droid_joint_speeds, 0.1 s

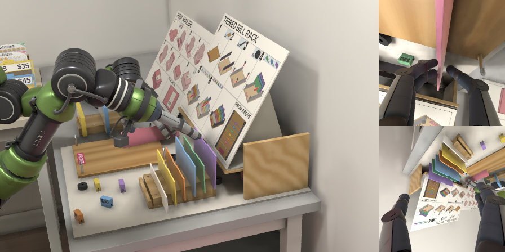R joints 30 16 127 21 -88 -137, 571 -345 240, 50 50 -70, -71 71 0, 126, tips 0 -75 146, 12 74 147, -12 74 147. L joints -22 24 84 -41 -97 -60, 679 69 39, 51 -9 -85, -7 99 -15, 16, tips 0 17 145, 12 -16 146, -12 -16 147. Torso joints 556. Base. Camera 352 -1324 691, 25 88 -41, 95 -29 -5

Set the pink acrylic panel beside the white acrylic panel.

[0.00, 0.00, 0.00, 0.00, 0.00, 0.00, 0.00, 0.000, 0.000, 0.000, 0.000, 0.000, 0.000, 0.000, 0.000, 0.000, -0.01, -0.04, 0.06, 0.00, -0.02, -0.01, 0.87, 0.000, 0.000, 0.000, 0.000, 0.000, 0.000, 0.000, 0.000, 0.000, 0.000, 0.000, 0.000, 0.00]
